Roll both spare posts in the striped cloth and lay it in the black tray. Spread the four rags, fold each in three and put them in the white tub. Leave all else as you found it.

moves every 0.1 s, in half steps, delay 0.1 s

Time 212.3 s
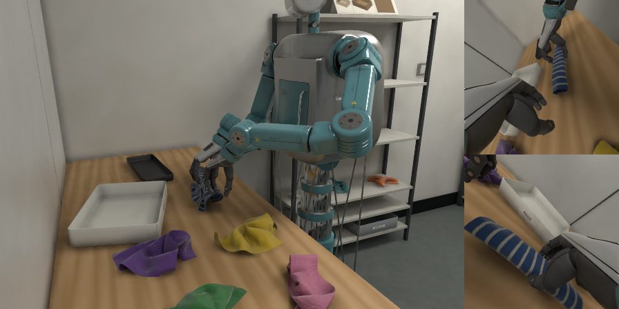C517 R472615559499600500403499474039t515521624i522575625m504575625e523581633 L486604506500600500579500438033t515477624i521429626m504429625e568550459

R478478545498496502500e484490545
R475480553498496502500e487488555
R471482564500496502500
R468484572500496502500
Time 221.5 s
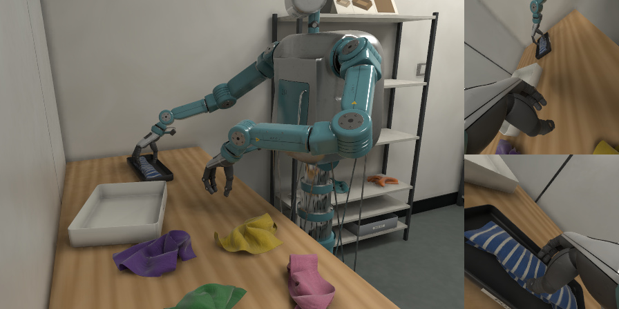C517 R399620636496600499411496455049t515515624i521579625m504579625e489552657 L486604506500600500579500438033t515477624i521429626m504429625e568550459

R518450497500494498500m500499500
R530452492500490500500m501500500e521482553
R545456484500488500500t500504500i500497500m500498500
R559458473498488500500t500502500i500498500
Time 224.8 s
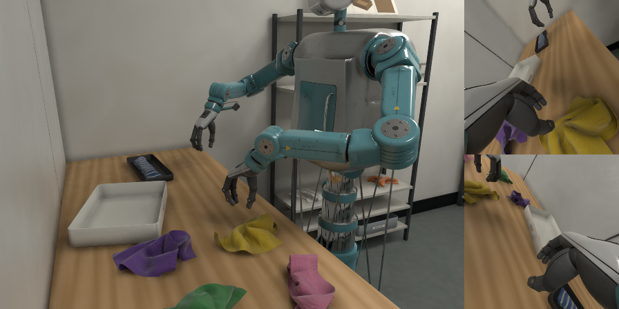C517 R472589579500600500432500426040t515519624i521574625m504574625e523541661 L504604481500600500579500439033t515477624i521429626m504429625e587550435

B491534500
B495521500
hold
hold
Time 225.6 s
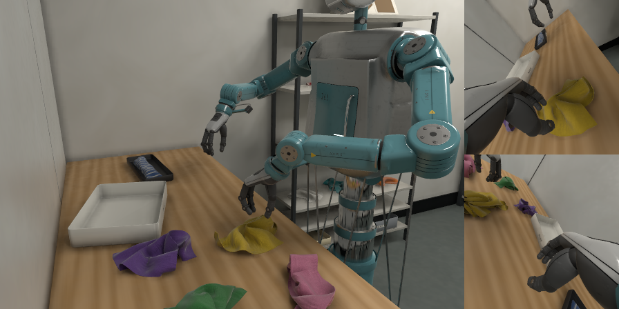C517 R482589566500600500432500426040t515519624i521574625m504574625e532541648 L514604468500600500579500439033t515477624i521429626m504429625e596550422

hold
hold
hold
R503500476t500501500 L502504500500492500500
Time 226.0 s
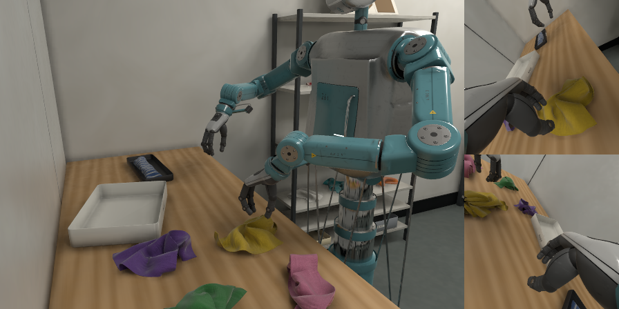C517 R482589566500600500432500426040t515519624i521574625m504574625e532541648 L514604468500600500579500439033t515477624i521429626m504429625e596550421

R503502450 L504508502500482500500m500499500
R505502434t501504500i500497500m500499500 L506510502500476500500
R506502428t500501500i500499500m500501500 L506510502500472500500
R506504424t500504500i500497500m500499500 L506512502500470500500
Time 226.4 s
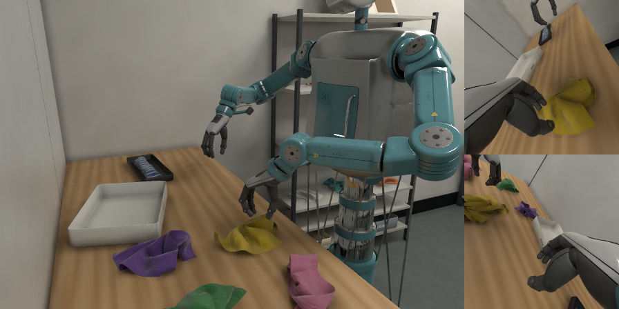C517 R483590557500600500432500426039t515520624i521573625m504574625e529547641 L515606468500600500585500447034t515477624i521429626m504428625e598552422

R506508420t500501500i500499500m500498500 L506512504500468500500t500501500i500499500
R506510418i500499500m500498500 L508514502500468500500
R505510414m500498500 L508514502500466500500
R505512412 L508516502500464500500
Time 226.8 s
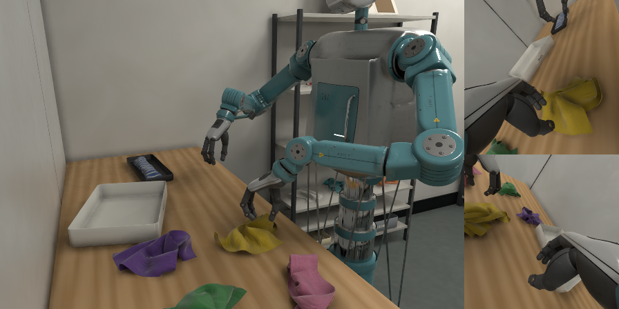C517 R484591543500600500432500426035t515522624i521571625m504573625e524557626 L516608469500600500594500465034t515478624i521428626m504428625e601556424

R505516412t500501500i500499500m500499500 L508514504500462500500
R505518412m500499500 L508516504500462500500
R503520414i500499500m500498500 L508514502498462500500
R503520414t500504499i500497499m500499500 L508516504498462500500
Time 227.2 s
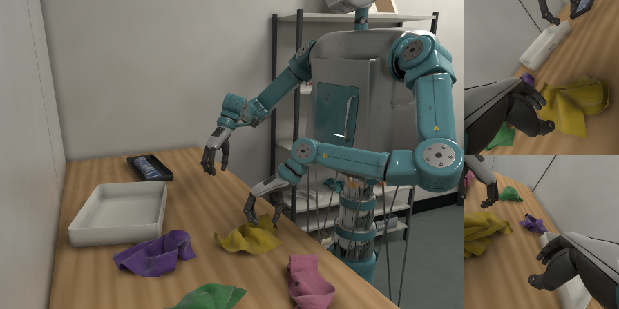C517 R485594522500600500432500426033t515523624i521571625m504571625e521562608 L518611469500600501600500494035t515478624i521428626m504428625e604562429

R504522416t500501500i500499500m500499500 L508516504500462500500t501501500m500499500
R502524418t500504500i500498500 L508516504500462500500
R500526422500502500500t500500501m500498500 L508514504500464500500
R500526424t500503500m500499500 L508514502498464500500
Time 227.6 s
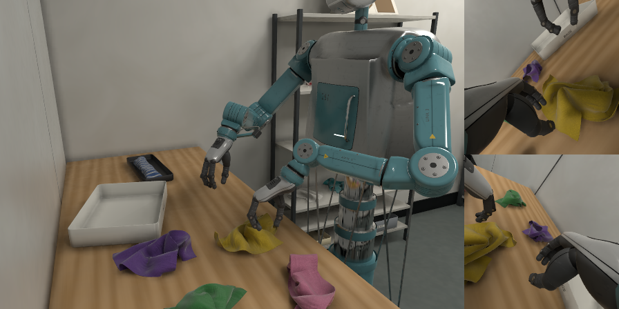C517 R485599505500600501432500426030t515525624i521569625m504570625e521564591 L519614469500600501598500521036t515479624i521428626m504427625e606568435

R500526428t500499500 L508516502498464500500i500499500
R500528432 L508514502500466500500e497518528
R501532436i500501500 L508512504500468500500
R499536442 L506512504500470500500
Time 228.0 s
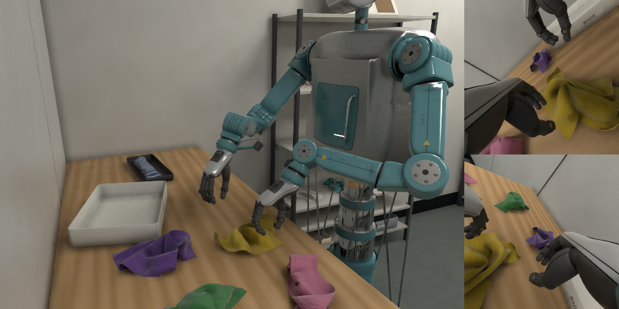C517 R485604489500600501432501427028t515526624i521568625m504569625e523563576 L521617470500600500589500546037t515479624i521427626m504427625e606573442

R499542448 L506512502500472500500t500501500
R498542454e504480454 L506512502500476500500
R498536460e496476460 L504510502500478500500
R497522476e497484476
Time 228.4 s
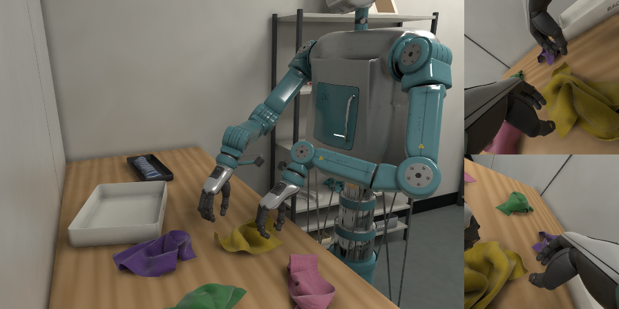C517 R485612479500600501432501427029t515525624i521569625m504569625e525561565 L522619470500600501579500561037t515479624i521427626m504427625e606576448

R500508492498500500500e502494492
Re500500502 L502500500498500500500
R500500502 L502500502
hold
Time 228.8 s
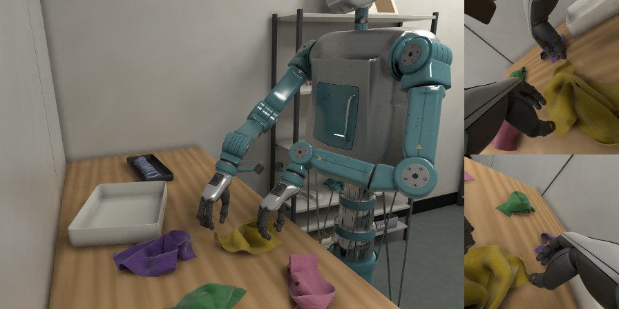C517 R484615475500600500432500427029t515525624i521569625m504569625e524558562 L523620470500600500574500567037t515480624i521427626m504427625e605576450

hold
hold
R500510500 L498506500
R500520498e498496496 L498514500
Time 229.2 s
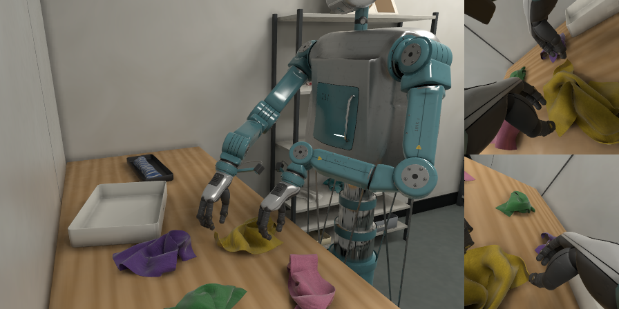C517 R484616475500600500432500427029t515525624i521569625m504569625e524559562 L523621471500600500574500567037t515480624i521427626m504427625e605577450

R502526498e496492494 L500522500
R500526498e494490494 L500524500
R502530498e495490490 L498524502
R502530498e497490488 L498524502
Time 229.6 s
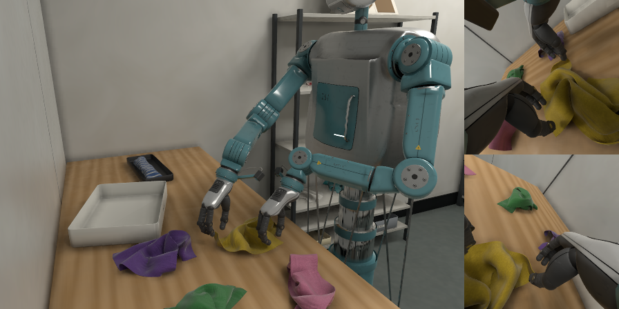C517 R485621475500600500432500427029t515525624i521569625m504569625e524557561 L523625471500600500574500567037t515480624i521427626m504427625e606577451

R502526498e501492488 L498520502
R500522498e501494490 L500518502
Re502498494
L500506500m500499500
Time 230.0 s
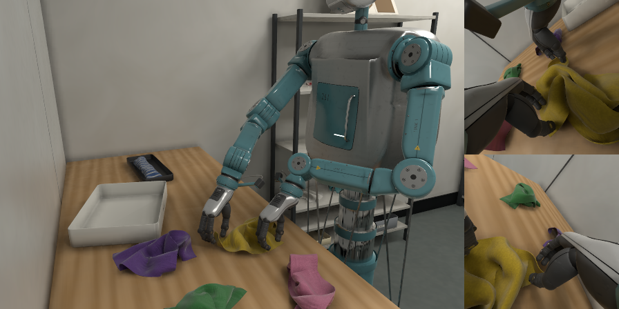C517 R485626474500600500432500427029t515525624i521569625m504569625e524556558 L522629471499600500574501567037t515480624i521427625m504427625e606577452

R500502500
Rt500502500i500498500m500498500 Lt500498500i500501500m500501500
Rt500504499m500499500 Lt500496500i500503500
Rt500501500m500499500 Lt501492499i500505499m500503500
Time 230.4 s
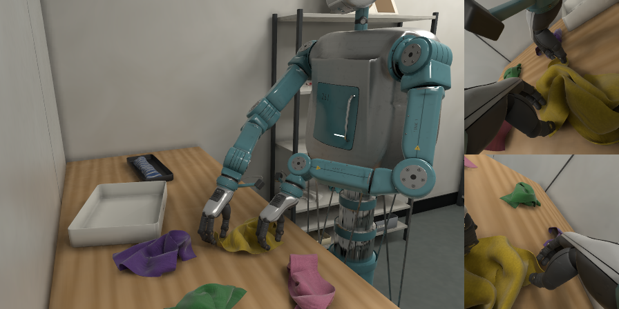C517 R485627474500600500432500427028t515525624i521569625m504569625e524556558 L522629471499600500574501567037t515480624i521427625m504427625e606577452

Rt500503500i500499500 Lt501488498i500507498m500503499
Rt500501500i500498500m500498500 Lt501488497i500508498m500504499
Rt500503500m500499500 Lt501491498i500506499m500504499
Rt499500500m500499500 Lm500503500
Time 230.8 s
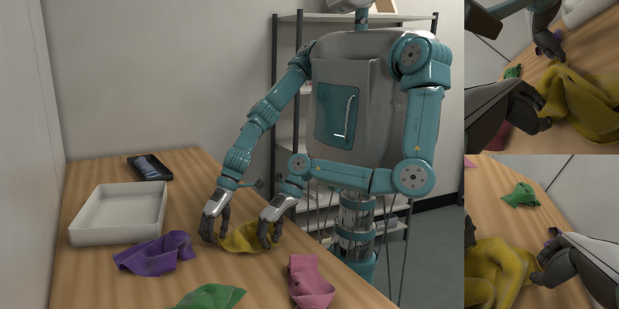C517 R485627474500600500432500427023t515528624i521566625m504567625e524556558 L522629471500600500574501567020t516468622i521435624m504432624e605577452

Rt500502500i500499500 L502502500t500500501i500501501
Rt500506499i500496499m500498500 Lt500499500i500502500m500502500
Rt500501500i500499500m499500500 Li500501500
Rt500504499i500497500m500499500 Li500502500m500502500
Rt500498501i500500501m500498501 Lt500499500
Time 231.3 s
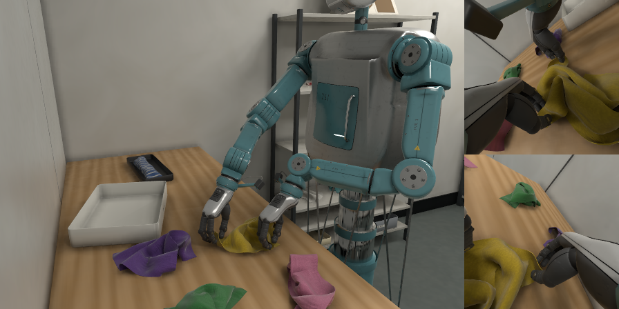C517 R485627474500600500432500427017t515532624i521563625m504566625e524556558 L522629471499600500574501567013t516465622i521438624m504435624e606577452

Rt500501500i500499500m500499500
Rt501506499i500496499m500497499 Lt500500501m500501501
Rt500501500i500499500m500497500 Lt500499501i500502500
Rt500501500i500498500m500499500 Lt500495499i500504499m500503500
Rt499498501m500499501 Lt500492498i500506499m500504500
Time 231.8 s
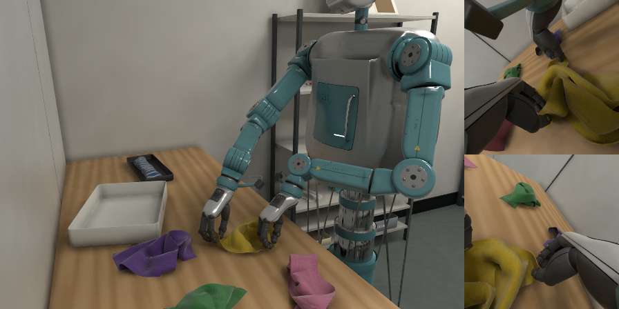C517 R485627474500600500432500427012t516535624i521561625m504562625e524556558 L522629471499600500574501567011t516464623i521440624m504437624e606577452

Rt500501500m500499500 Lt500491497i500507498m500505499
Rt500507498i500495499m500497499 Li500505499
Rt501513496i500492498m500495498 Lt500497500i500503500
Lm500501500
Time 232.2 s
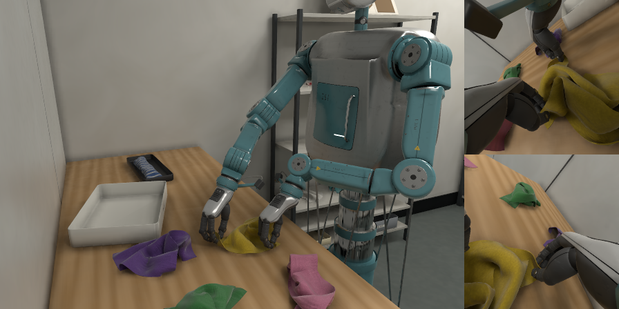C517 R485627474500600500432500427007t515537623i521558625m504561625e524556558 L522629471500600500574501567001t516459621i521444623m504441623e606577452

Rm500497499 Lt501496499i500504499m500502500
Rt501507498i499495498m500498500 Lt501493498i499506498m500503500
Rt501508497i499494497m500498499
Rt501511496i499492497m500497499 Lt501490496i499508497m500504499
Rt501512495i500490496m500497499 Lt502486494i500511496m500505498
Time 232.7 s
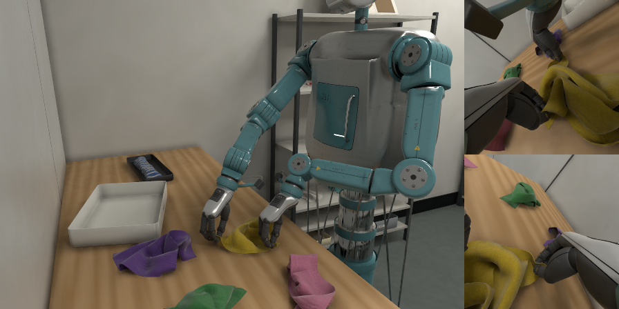C517 R485627474500600500432500427000t516543622i520556624m504556623e524556558 L522629471499600500574501567000t516459622i521444624m504443624e606577452

Rt502515494i500488496m500496499 Lt502484493i500512495m500506498
Rt502517493i500486495 Lt502483493i499513495
Rt502517492i499486494m500496498 Lt502482492
Rt502518492i498485494m501495498 Li499514495m501506498
Lt502481492
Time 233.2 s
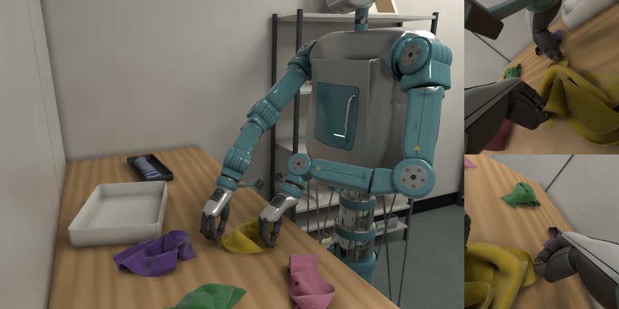C517 R485627474500600500432500427000t516544622i522555625m504554623e524556558 L522629471499600500574501567000t515458622i520444624m504444624e606577452

Li499514494
Lt502480491i498515494m500507497
Rt503518491m500495498
Ri500484493
Lt503479491
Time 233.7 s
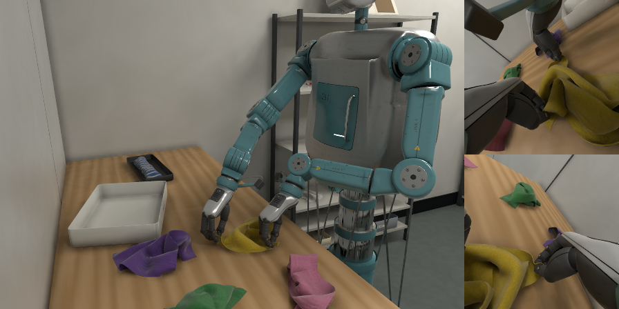C517 R485627474500600500432500427000t515544622i520555625m505553623e524556558 L522629471499600500574501567000t515459622i519445625m504445624e606577452

R498494504 L502498500500504498500
R497482512500498500500t502519491e479494523 L502486500500512498500
R495472518500496500500 L500472500500518500500i501516493
R497468522500496500500 L498464500500522500500
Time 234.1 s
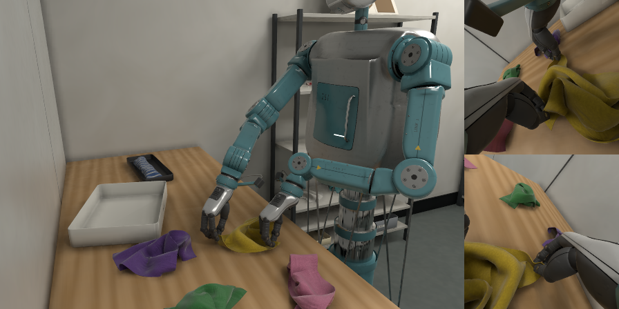C517 R484625475500600500432500426000t516544622i523555625m504553623e522555560 L523628471500600500577500564000t515459623i519445625m504446624e606577451

R499464526500496500500 L500460502500524500500
R499462528500496500500 L500458502500526500500
R500458530500494498500 L500456504500528500500m500507497
R500456532500494498500 L500454504500528500500e496476462
